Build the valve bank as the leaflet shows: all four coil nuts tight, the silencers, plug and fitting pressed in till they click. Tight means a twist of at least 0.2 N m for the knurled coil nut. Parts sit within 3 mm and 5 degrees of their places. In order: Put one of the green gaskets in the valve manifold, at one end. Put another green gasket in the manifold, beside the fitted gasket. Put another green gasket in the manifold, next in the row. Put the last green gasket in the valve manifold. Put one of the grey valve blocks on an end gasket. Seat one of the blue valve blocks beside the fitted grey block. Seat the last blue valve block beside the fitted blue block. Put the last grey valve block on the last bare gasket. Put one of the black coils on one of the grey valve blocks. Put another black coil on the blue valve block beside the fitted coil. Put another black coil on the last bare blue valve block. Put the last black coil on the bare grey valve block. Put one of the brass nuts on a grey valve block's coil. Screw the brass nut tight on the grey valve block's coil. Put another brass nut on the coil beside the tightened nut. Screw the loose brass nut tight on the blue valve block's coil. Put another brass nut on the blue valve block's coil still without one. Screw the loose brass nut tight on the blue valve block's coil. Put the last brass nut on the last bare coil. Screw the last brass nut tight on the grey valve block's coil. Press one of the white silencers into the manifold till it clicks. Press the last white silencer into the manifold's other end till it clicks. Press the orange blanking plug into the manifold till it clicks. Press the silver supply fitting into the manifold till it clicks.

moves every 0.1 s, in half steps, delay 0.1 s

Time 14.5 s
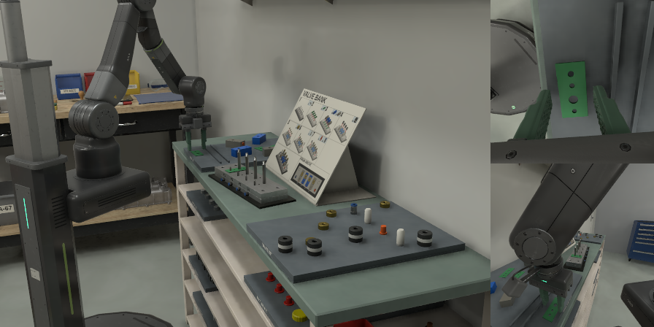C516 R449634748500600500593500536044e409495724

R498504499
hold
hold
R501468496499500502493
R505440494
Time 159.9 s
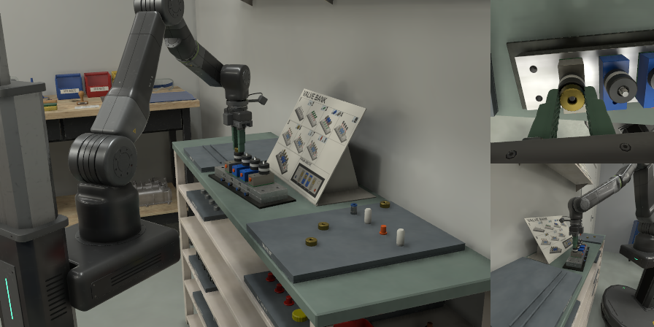C516 R489616676500600500546500411026e442503618

R498500499500568500500
R498500499500596500500
R498500499500602500500
R498500499500604500500
R498500499501604498500
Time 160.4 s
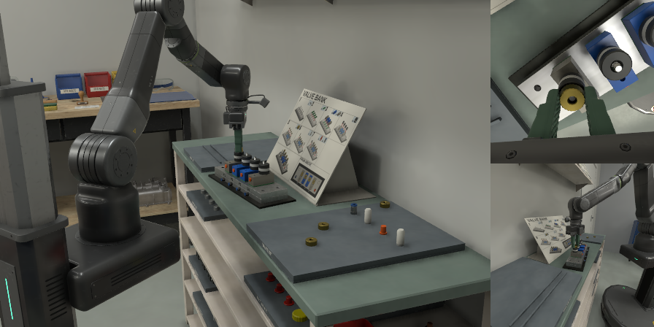C516 R489616676500600500484500401026e442503618

R498500499500604500500
R498500499500604500500
R498500499500604500500
R498500499500604500500
R498500499500604500500
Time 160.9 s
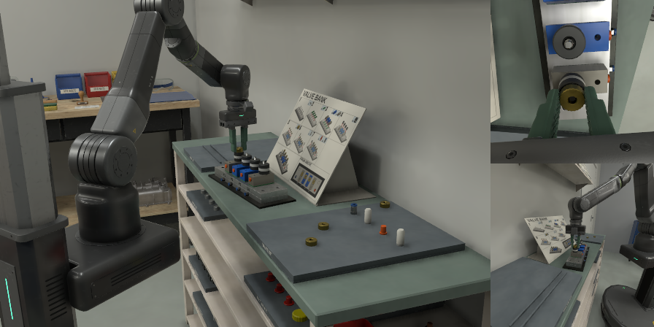C516 R489616676500600500408500461026e442503618

R498500499500604500500
R498500499500604500500
R500500500500604500500
R500500500500588500500
R500500500500558500500
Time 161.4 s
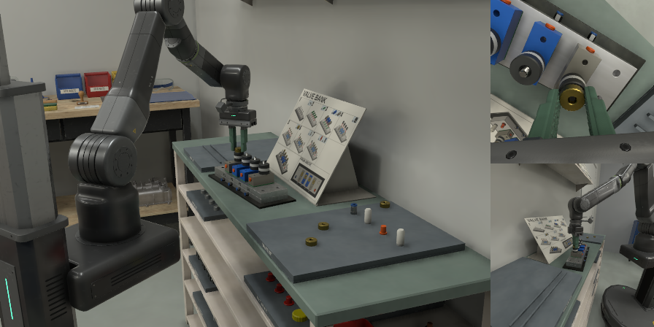C516 R489616676500600500418500557026e442503618

R500500500501540498500
R500500500501536498500
R500500500500534500500
R500500500500534500500
R500500500500550500500
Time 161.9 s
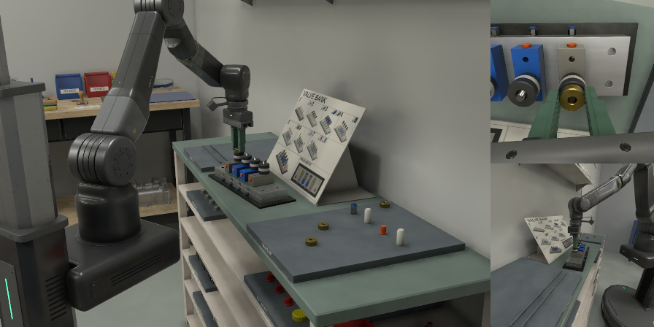C516 R489616676500600500450500587026e442503618

R500500500500578500500
R500500500501578498500
R500500500501550498500
R500500500500530500500
R500500500500524500500
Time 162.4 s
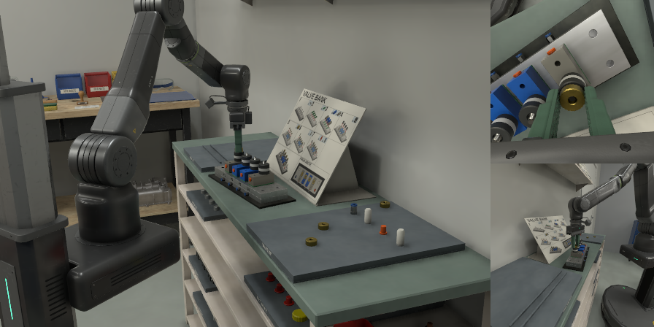C516 R489616676500600500504500600026e442503618

R500500500500524500500
R500500500500524500500
R501500498500522500500
R501500498500522500500
R500500500500524500500
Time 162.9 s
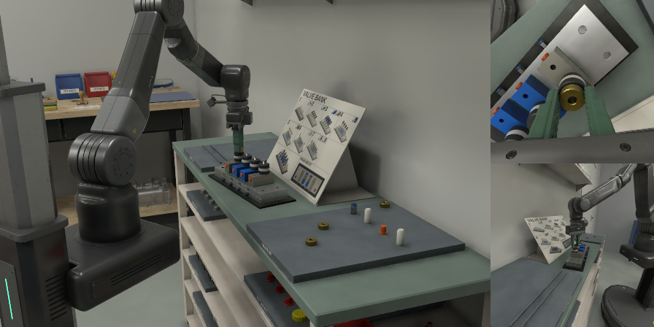C516 R489616676500600500526500597026e442503618

R500498497500500500500
hold
hold
hold
hold
R498498499500504500500
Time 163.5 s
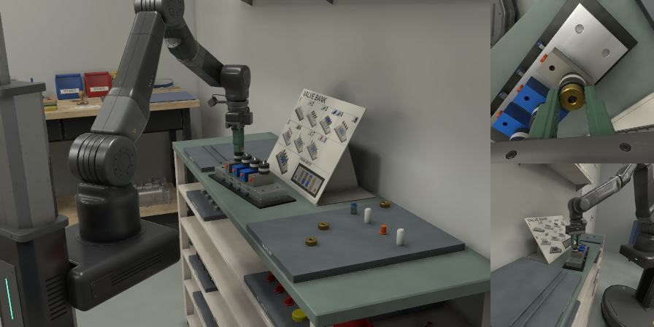C516 R489616676500600500530500595026e442503618

R498498499500526500500
R498498499500552500500
R500498497500564500500
R500498497500566500500
R500498497501564498500
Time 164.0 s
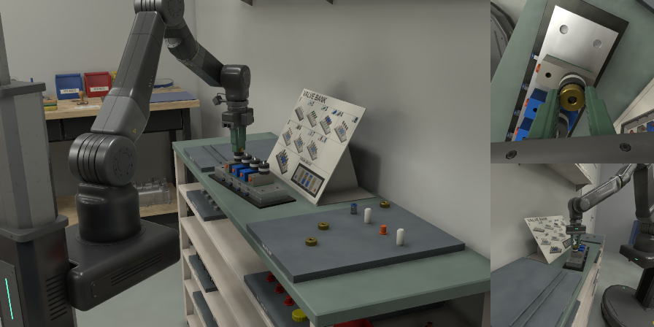C516 R489616676499600500564500577026e442503618

R498498499501558498500
R498498499500536500500
hold
hold
R498498499500504500515
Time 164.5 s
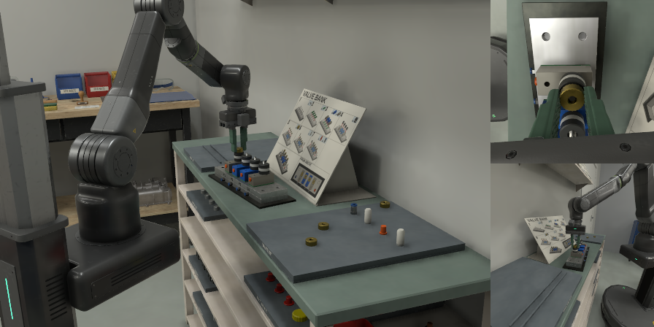C516 R489616676500600500585500552024e442503618

hold
hold
hold
R501494496
R504470488500498500500
